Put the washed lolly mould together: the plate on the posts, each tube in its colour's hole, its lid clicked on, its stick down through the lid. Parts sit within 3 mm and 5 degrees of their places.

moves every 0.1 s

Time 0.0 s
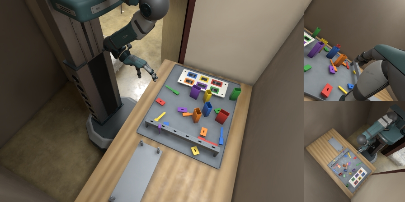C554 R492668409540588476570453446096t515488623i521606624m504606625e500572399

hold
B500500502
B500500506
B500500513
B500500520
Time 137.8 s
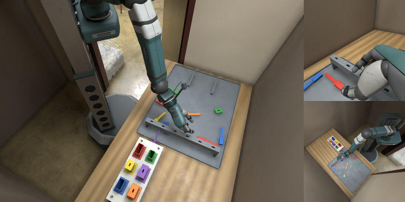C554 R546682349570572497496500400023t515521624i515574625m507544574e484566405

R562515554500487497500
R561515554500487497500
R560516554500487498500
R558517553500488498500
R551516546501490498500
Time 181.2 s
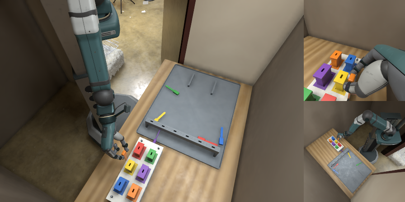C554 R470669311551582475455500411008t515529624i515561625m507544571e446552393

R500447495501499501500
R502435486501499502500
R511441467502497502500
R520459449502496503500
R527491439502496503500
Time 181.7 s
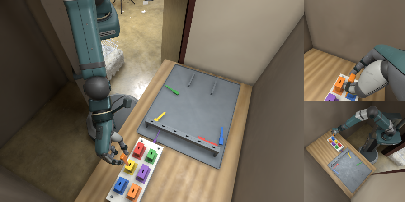C554 R475643295549585479459501409008t515529624i515561625m507544571e445541400

R528517440502496502500
R522529454501497501500
R514527471
R506517487
R502507496
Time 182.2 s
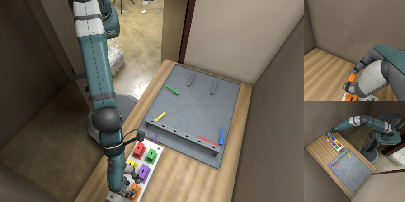C554 R483654278548586482462502408008t515529624i515561625m507544571e450564389

R500502499499500500500
hold
hold
R492504503499501500500
R486507505498502499500
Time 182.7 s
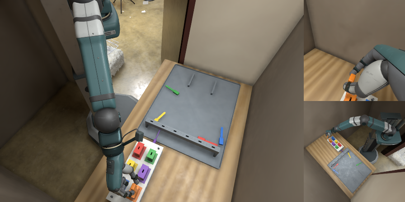C554 R481656279548586481461501408008t515529624i515561625m507544571e450564389

R487508505498502499500
R491507503
R496507502
R499506501
R500504500
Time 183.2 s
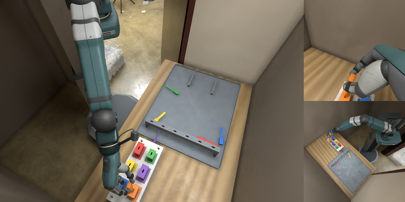C554 R478659280548585479460500408008t515529624i515561625m507544571e448564388

hold
hold
hold
R502501501498503496500
R503504501497505493500
R503511501497505493500
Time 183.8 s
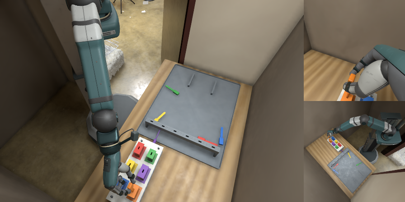C554 R479660280551582475456500410008t515529624i515561625m507544571e448565388

R502518500498503496500
R501526500
R500528500
R499524501
R499516501t501502500i500499500m500500499
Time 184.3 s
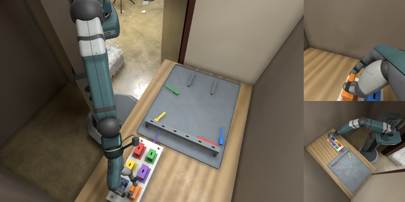C554 R480672280554580473454500411008t515529624i515561625m507544571e449574386

R500508500t500501500
Rt500499500i500501500m500500501
Rt500497500i500503500m500500501
Rt500496500i500504500
hold
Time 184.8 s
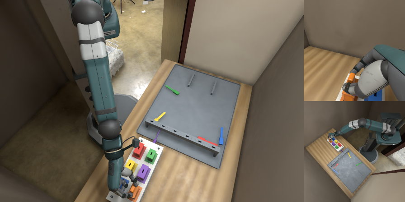C554 R480674280554580472454500411012t516527624i515564625m507544572e449575386

Rt500499500i500504500m500500501
Rm500500502
hold
hold
hold
R501484502501499502500t500494500i500506500
